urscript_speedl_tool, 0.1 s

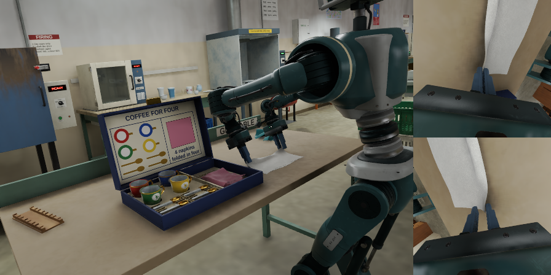R 318 419 1369, 22 90 -38, -58 44 69, 18. L 137 418 1219, 33 90 -29, 58 -43 -69, 2. Base. Camera 449, -2 24 97, 100 10 0

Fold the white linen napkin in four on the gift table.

speedl(in_tool([-0.001, 0.002, 0.003, 0.00, 0.00, 0.00]), a=5) # right
rq_move(213) # right
speedl(in_tool([0.000, 0.000, 0.000, 0.00, 0.00, 0.00]), a=5) # left
rq_move(213) # left
set_base([0.000, 0.000, 0.00])
